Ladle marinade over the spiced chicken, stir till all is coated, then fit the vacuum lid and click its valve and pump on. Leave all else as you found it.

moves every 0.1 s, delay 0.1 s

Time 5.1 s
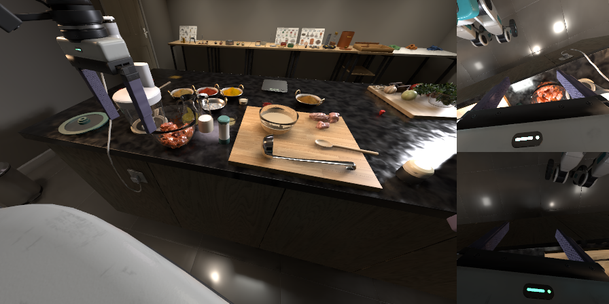C544 R613571268500600500411500546128e624514194 L437554332500600500411500546128e384496280 E527543

hold
B503500495
B512500484
B524499468
R502502501 L502501502 B535499453
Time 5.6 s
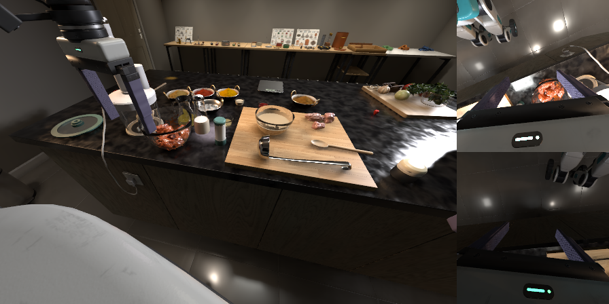C543 R613570268500600500411500546128e624514194 L438554333500600501411500546128e385496281 E527543

L503501502 B543498442
L502500501 B548497435
B550497431
R501500499 B550497432
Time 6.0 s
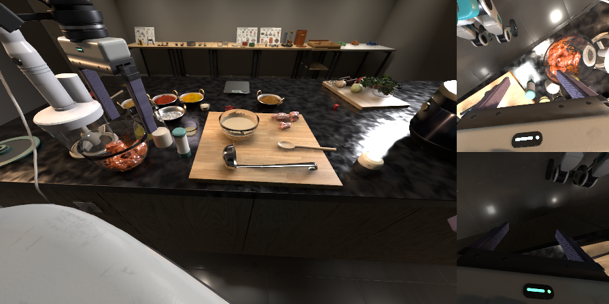C544 R613571267500600500411500546128e623515195 L438554333500600500411500546128e382496275 E527543

B546497437
B540497446
B531498457
R499499500 B520500472
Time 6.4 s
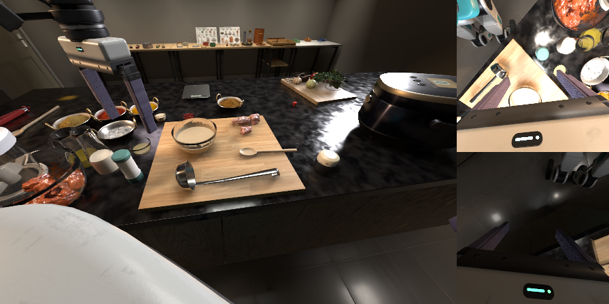C544 R613571267500600500411500546128e623515193 L438554332500600500411500546128e383496278 E527543

L498500499 B508500488
R498499500 L497500498 B501500502
B499500512
B499500521
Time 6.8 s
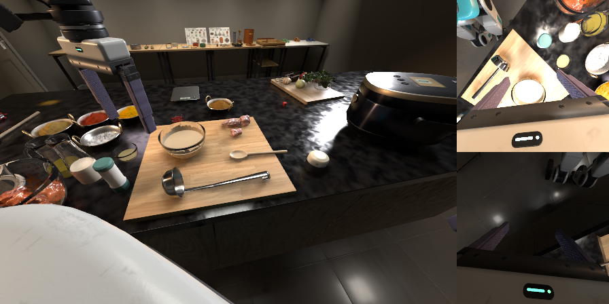C543 R613571268500600500411500546128e624515194 L437554332500600500411500546128e384496280 E527543

R500500501 B500500529
R499500501 L499500500 B500500537
B501500544
B501500551
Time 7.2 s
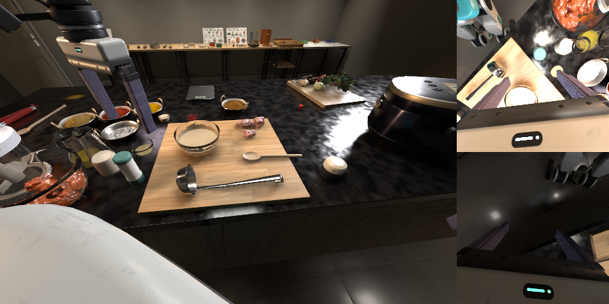C544 R613571268500600500411500546128e624514194 L437554332500600500411500546128e384497280 E527543

R500500501 L500500500 B500500558
B500500564
L499500499 B500500569
L499500500 B500500573
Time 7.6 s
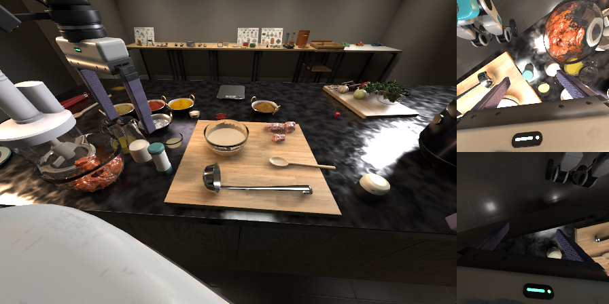C544 R613571268500600500411500546128e624514195 L437554332500600500411500546128e384497280 E527543

B500500576
B500500579
B500500581
B500500582
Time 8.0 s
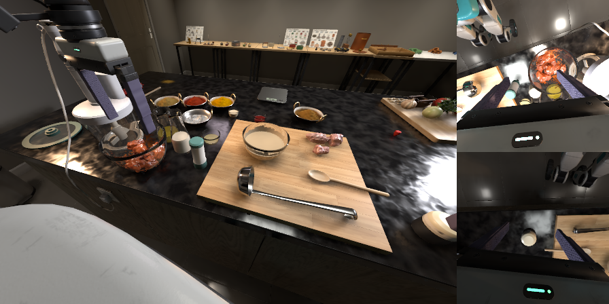C544 R613571268500600500411500546128e624514195 L437554332500600500411500546128e384497280 E527543

B500500581
B500500579
B500500577
B500500574
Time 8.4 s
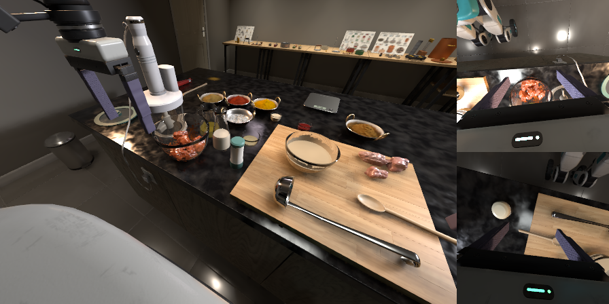C544 R613571268500600500411500546128e624514195 L437554332500600500411500546128e384497280 E527543

B500500570
B500500566
B500500560
B500500553
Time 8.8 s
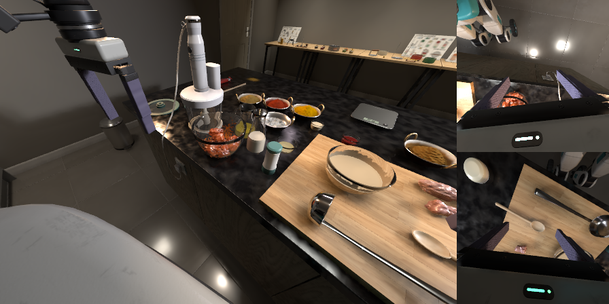C544 R613571268500600500411500546128e624514195 L437554332500600500411500546128e384497280 E527543

B500500546
L501500500 B500500539
B500500531
R500500499 B500500523
